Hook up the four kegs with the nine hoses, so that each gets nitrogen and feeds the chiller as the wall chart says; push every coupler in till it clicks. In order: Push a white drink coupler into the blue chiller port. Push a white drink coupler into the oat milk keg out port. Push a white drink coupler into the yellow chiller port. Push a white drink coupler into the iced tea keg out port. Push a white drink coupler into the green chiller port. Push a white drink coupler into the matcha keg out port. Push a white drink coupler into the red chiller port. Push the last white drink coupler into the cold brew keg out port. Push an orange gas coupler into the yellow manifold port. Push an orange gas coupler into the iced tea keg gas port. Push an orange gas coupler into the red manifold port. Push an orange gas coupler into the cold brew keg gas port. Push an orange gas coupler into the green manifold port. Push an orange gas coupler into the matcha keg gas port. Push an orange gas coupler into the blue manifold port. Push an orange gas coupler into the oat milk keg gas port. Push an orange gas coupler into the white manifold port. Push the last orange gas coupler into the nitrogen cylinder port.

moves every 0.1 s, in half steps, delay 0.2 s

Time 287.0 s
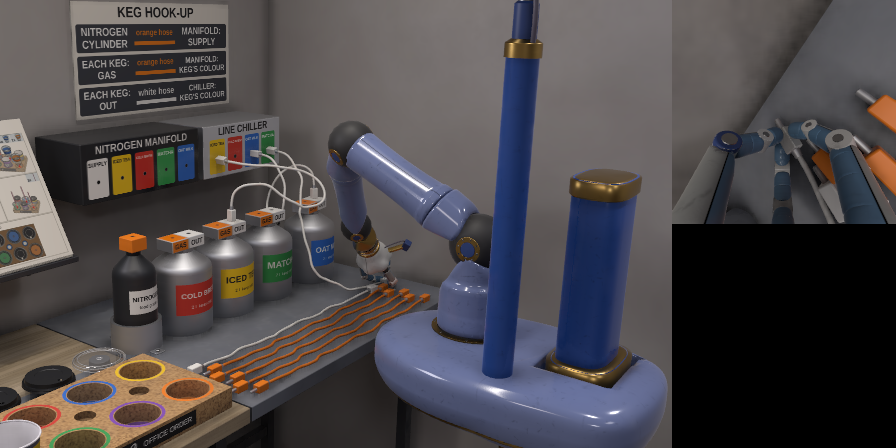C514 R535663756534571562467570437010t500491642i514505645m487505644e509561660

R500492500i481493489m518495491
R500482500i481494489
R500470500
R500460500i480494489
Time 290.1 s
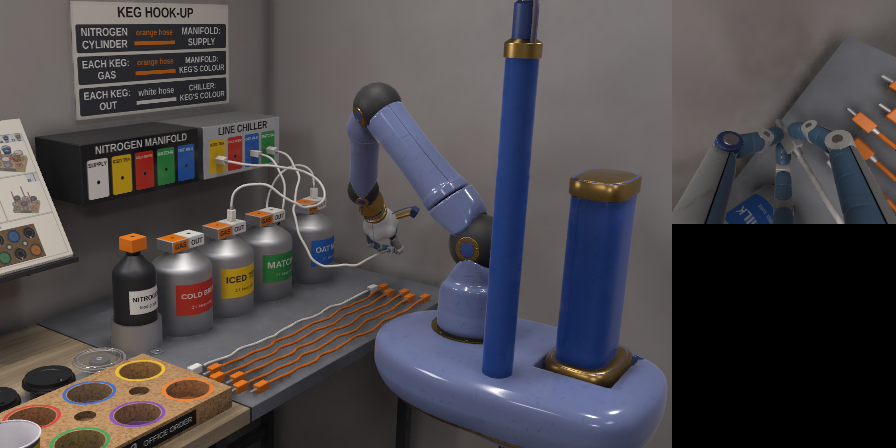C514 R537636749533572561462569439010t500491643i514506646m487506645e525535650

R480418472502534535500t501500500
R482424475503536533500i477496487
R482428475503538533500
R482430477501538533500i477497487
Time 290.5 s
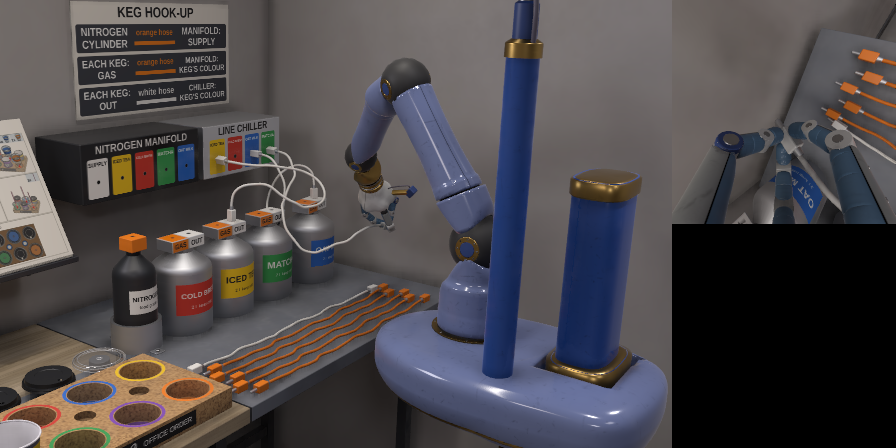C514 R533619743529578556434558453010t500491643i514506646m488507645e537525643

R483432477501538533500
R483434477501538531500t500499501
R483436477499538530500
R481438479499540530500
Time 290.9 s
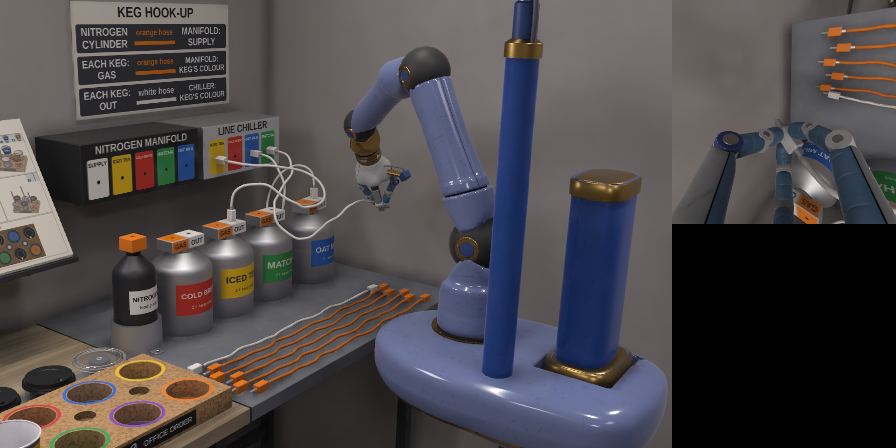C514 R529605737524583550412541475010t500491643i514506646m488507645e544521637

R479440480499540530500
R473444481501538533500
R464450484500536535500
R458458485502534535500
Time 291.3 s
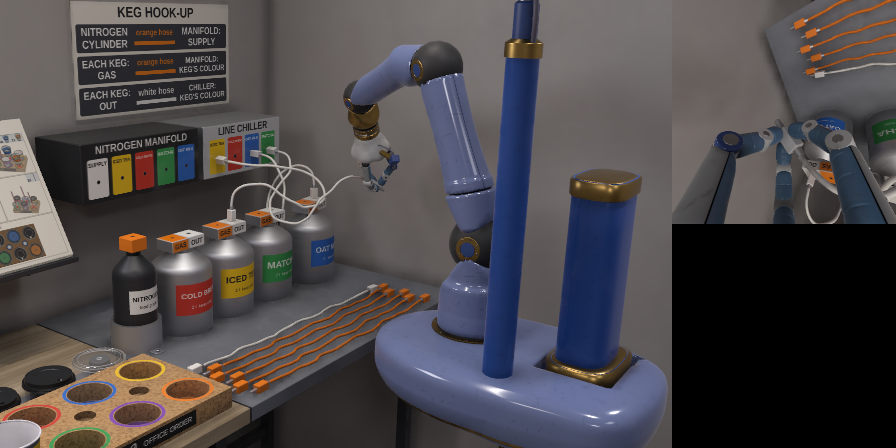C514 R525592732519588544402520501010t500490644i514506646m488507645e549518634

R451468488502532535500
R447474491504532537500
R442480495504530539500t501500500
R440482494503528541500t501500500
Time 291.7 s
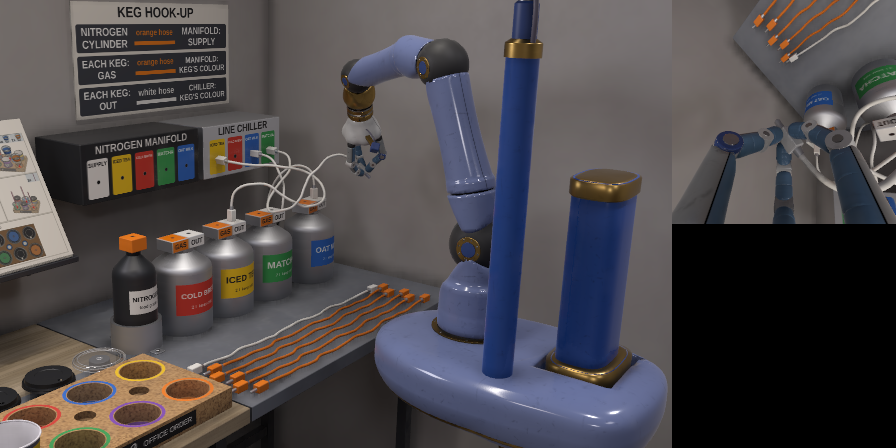C514 R515585729507590543403495526010t500490644i514506646m488507645e550518632

R440482492501528541500t501500500
R437480492501526541500
R434482493501524541500
R430482495503522543500
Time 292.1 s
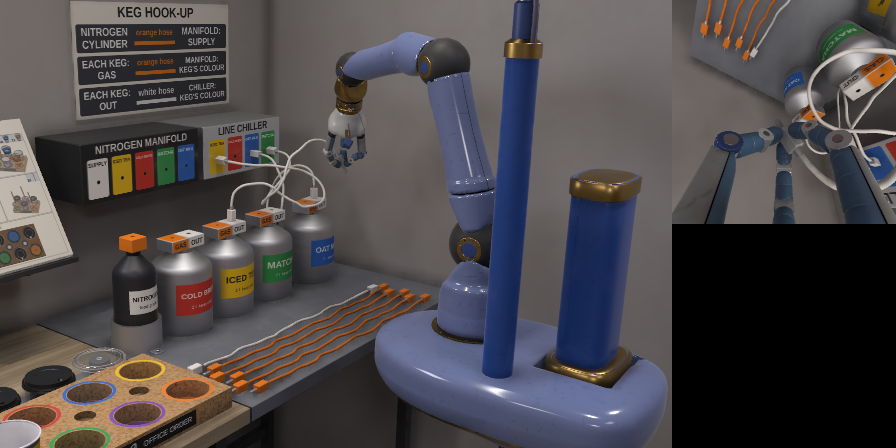C514 R502581728491589545416468545010t500490644i514506646m488507645e550517631

R422486493507516544500t501499501
R408494495512506536500t501499501
R403504496516498529500
R421510499512496516500t501500500
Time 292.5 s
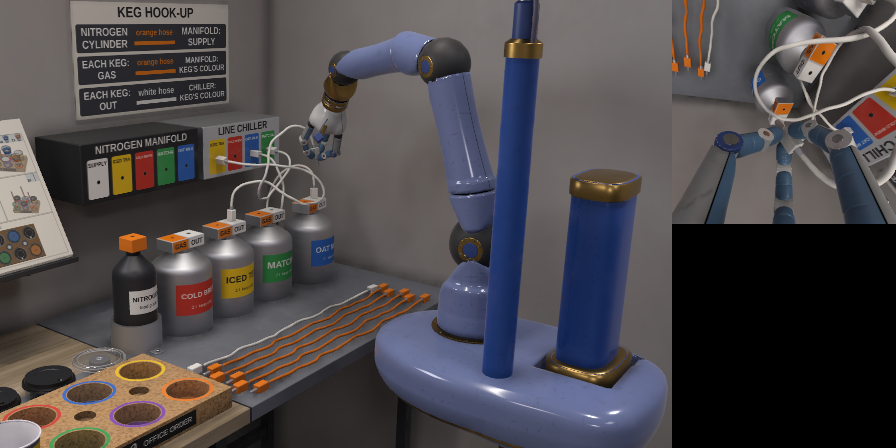C514 R486577727472581551437444554010t500490644i514506646m488507645e549517629

R453510502505498507500t501500500
R479506503t501500500
Rt501500500
Rt501500500
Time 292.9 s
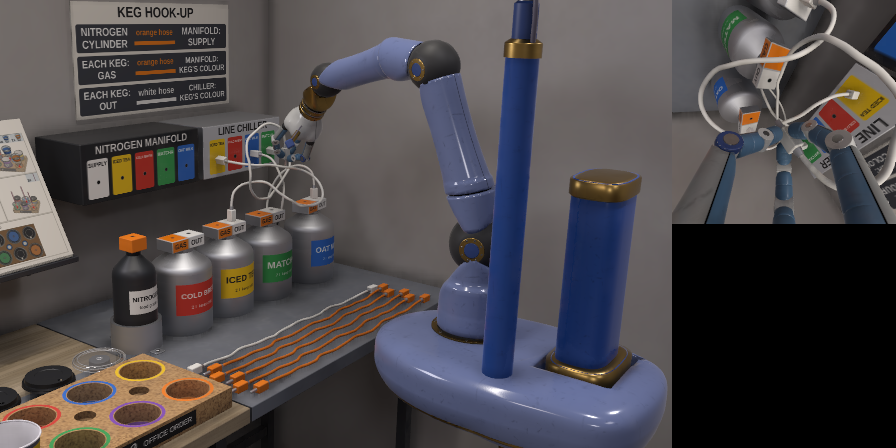C514 R471579728463575555442435549010t500490644i514506646m488507645e544519631

Rt501500500
R501502504t501500500m520496489e494500497
R501510518502500500500t501500500e487504504
R503522531t501500500e481510517
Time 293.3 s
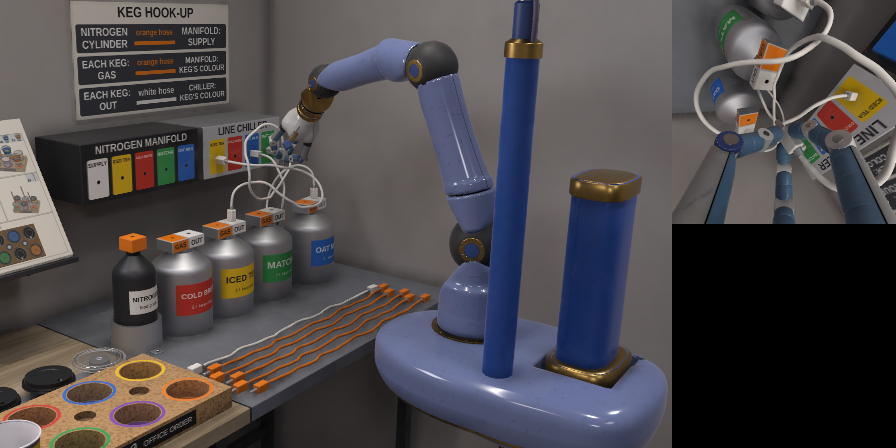C514 R471579728463575556442435549010t500490644i514506646m488507645e544519631

R504540539t501500500
R502554535500500502500t501500500
R501566518t501500500
R503570507t501500500
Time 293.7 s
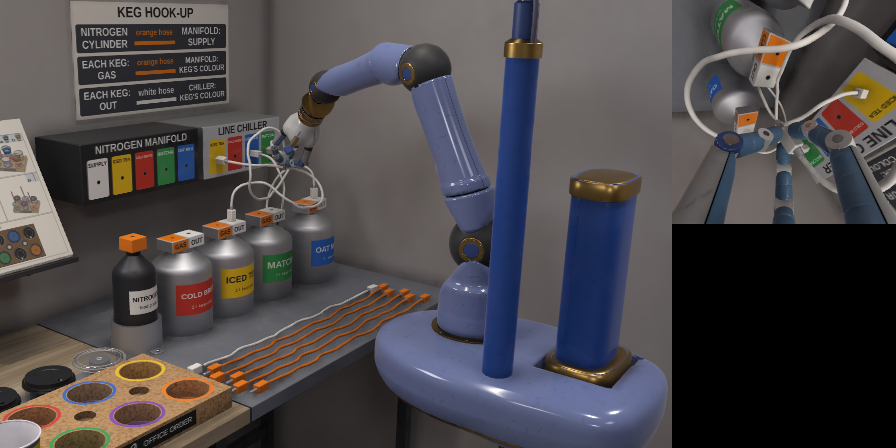C514 R472585734463574556442434549010t500490644i514506645m488507645e540522635

R502570498t501500500
R500568498t501500500
R500558500t500509495i481491489m517491490
R498542502
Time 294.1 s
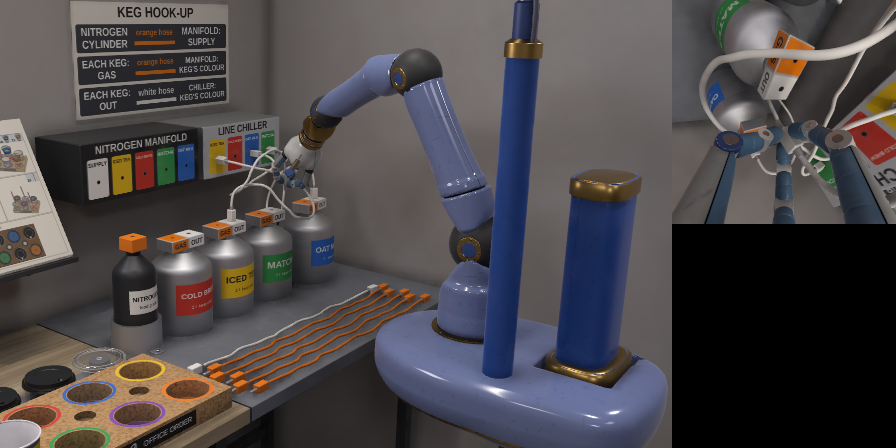C514 R472600735463574556442434548010t500489644i514506645m488507645e537524638

R488522502
R477506504i481494490
R473500506
R475498506
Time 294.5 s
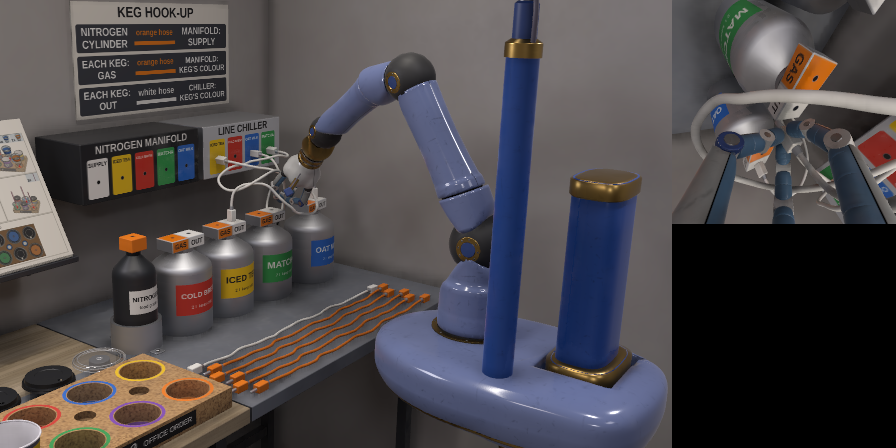C514 R470607736463574556442434548008t500492643i515503645m488506645e534526641

R475500506
R477498504
R486500502
hold
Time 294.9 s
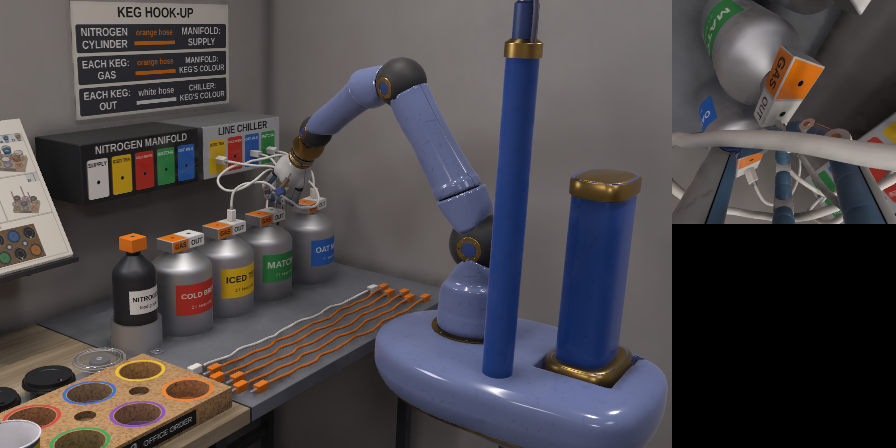C514 R465607737463574556442434548008t500492643i515503645m488506645e530528642

hold
hold
hold
hold
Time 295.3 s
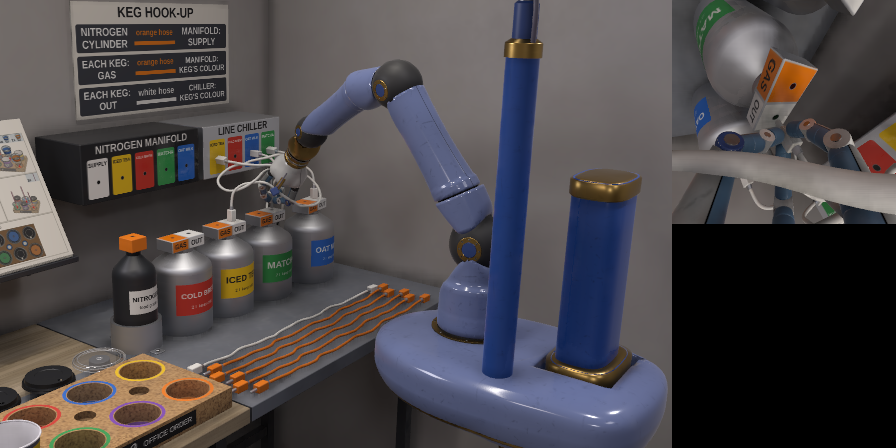C514 R463607737463574556442434548008t500492643i515503645m488506645e530528642

hold
hold
hold
hold
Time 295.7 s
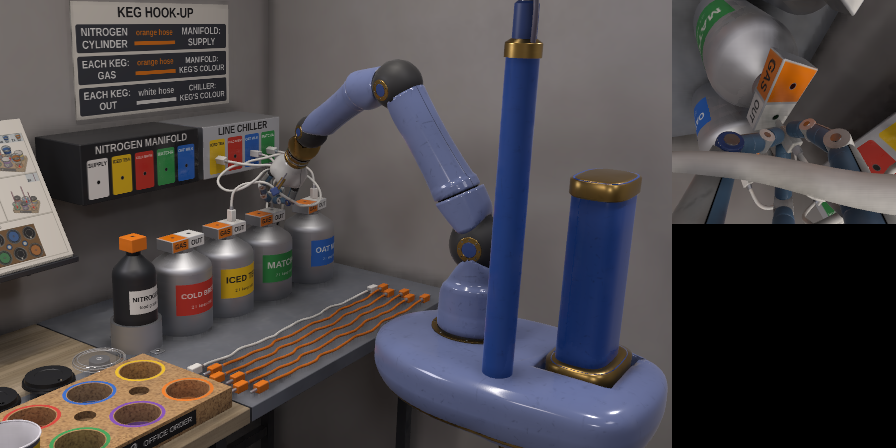C514 R463607737462574556442434548008t500492643i515503645m488506645e530528642

hold
hold
hold
hold
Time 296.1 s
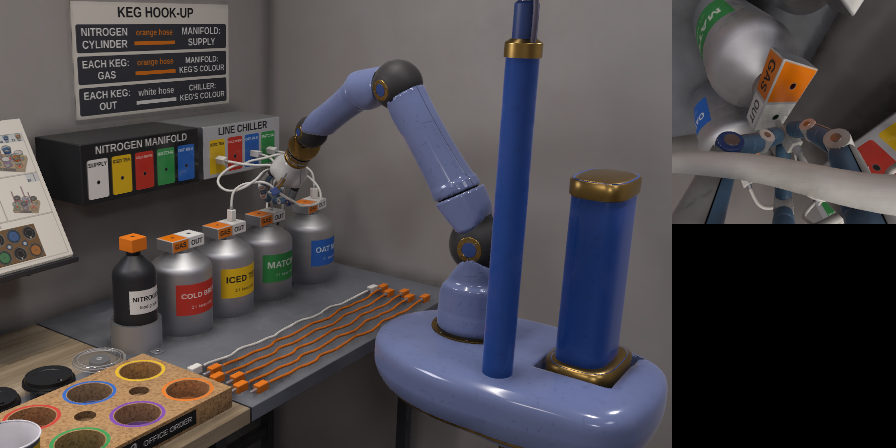C514 R463607737462574556442434548008t500492643i515503645m488506645e530528642

hold
hold
hold
hold
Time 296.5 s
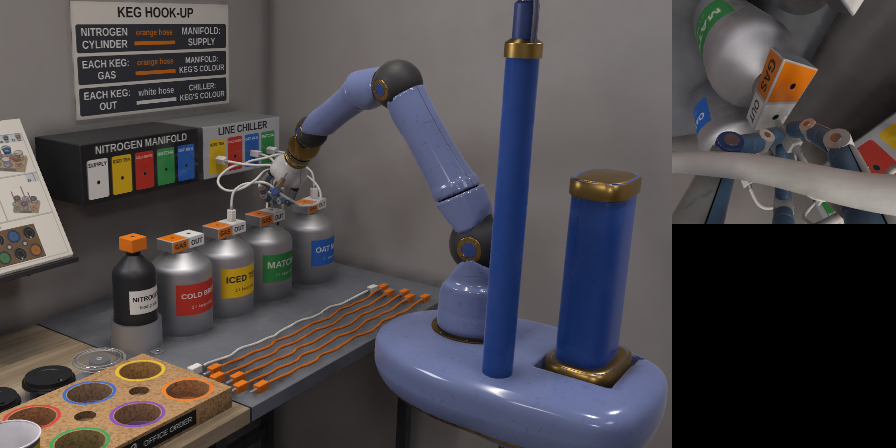C514 R463607737462574556442434548008t500492643i515503645m488506645e530528642

hold
hold
hold
hold
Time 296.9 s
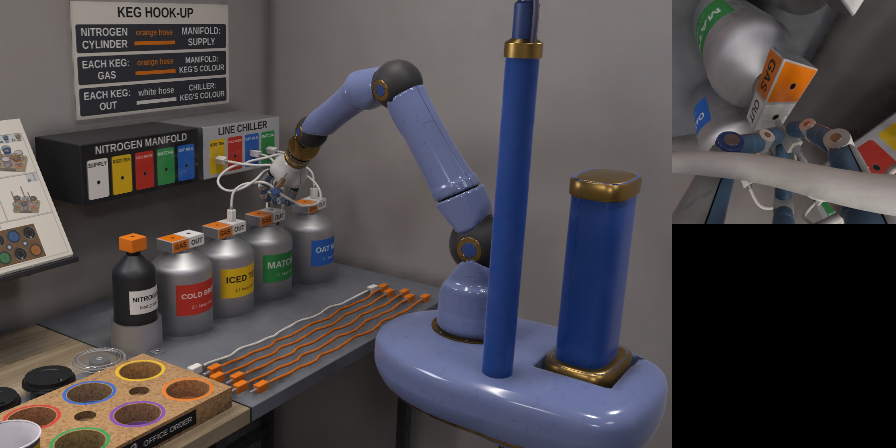C514 R463607737462574556442434548008t500492643i515503645m488506645e530528642

hold
R500498500498500500500
R500498502486500500500
R499498504472500499500
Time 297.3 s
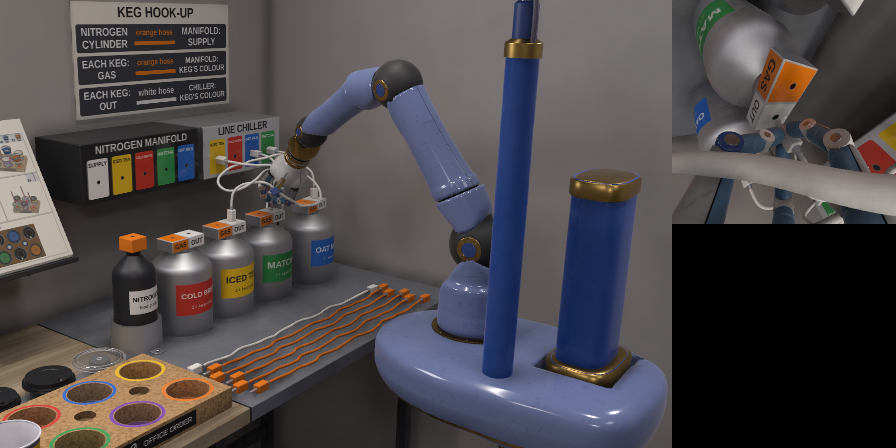C514 R463607737462574556442434548008t500492643i515503645m488506645e530528642

R501496504473500502500
R502498502482500501500
hold
hold
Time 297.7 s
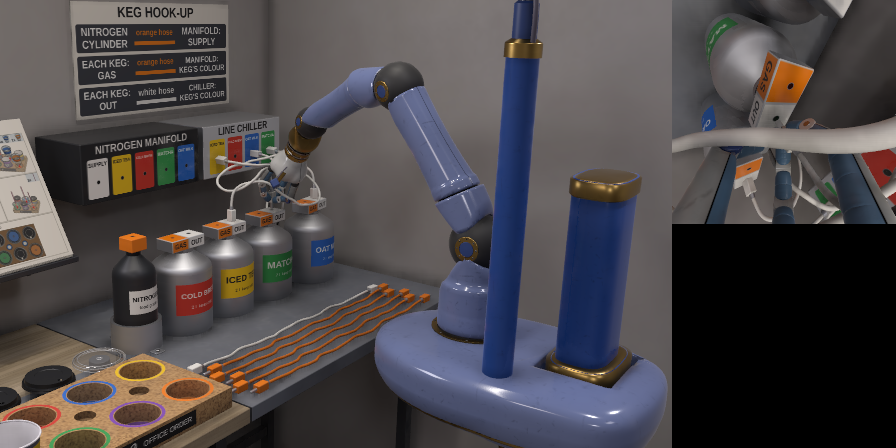C514 R463607737462581544443442558008t500492643i515503645m488506645e531530647

hold
R500498500
hold
hold
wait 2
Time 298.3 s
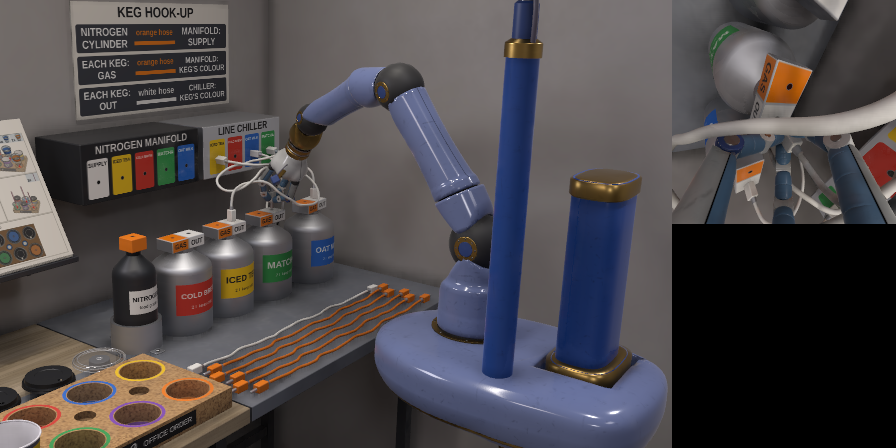C514 R463607737463582542443443559008t500492643i515503645m488506645e531530648

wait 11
R500500498498500502500
hold
R502504498498500502500
R500508498
R500510500
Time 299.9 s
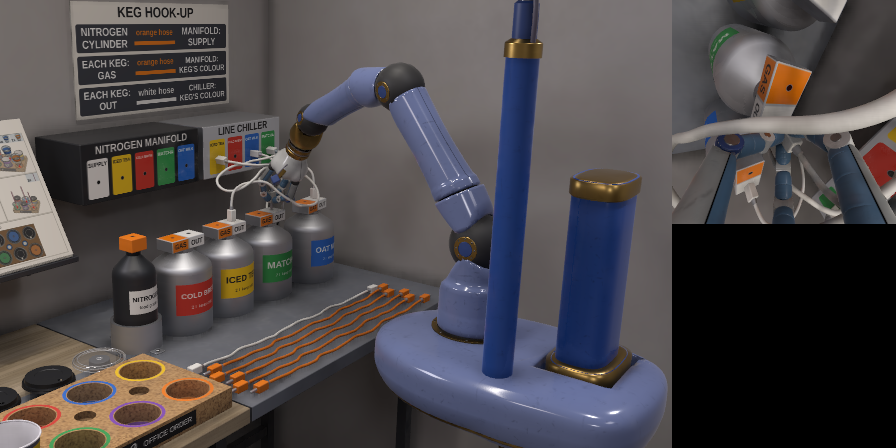C514 R463607737462583542443444560008t500492643i515503645m488506645e531530648

R500510500
R500508500
hold
hold
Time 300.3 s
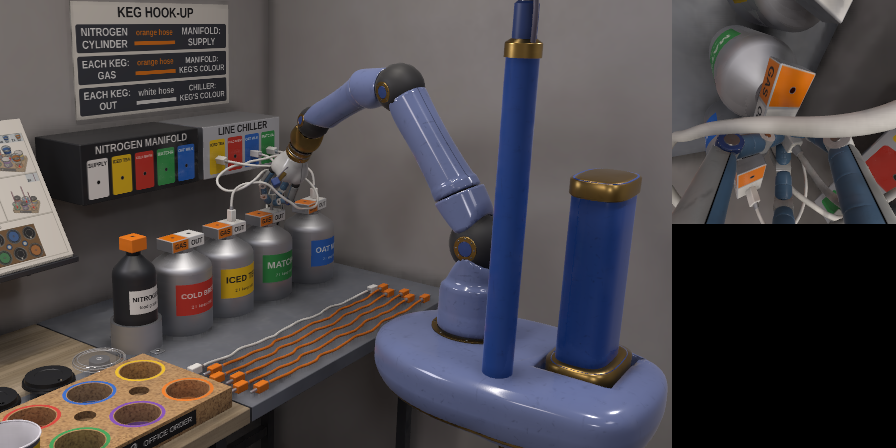C514 R464609737462583541443444560008t500492643i515503645m488506645e531531649

R500506500t500514492i472489481m525486482
R498510500496500497500t500519487i465486473m531483474
R498516502t500520486i465485472m532482473
R498520502497500495500
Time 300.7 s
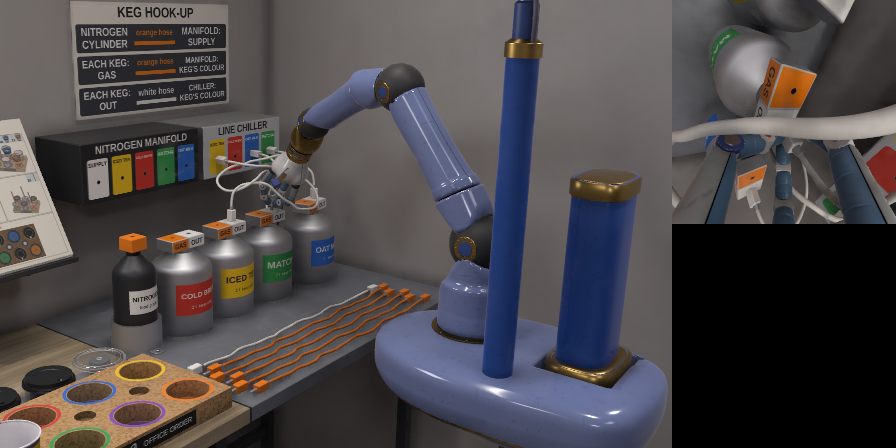C514 R464609737461582541443443560007t500493642i515503645m489506645e531531649

R498520502i465485472
R498522502496500497500
R497524504
R497526504
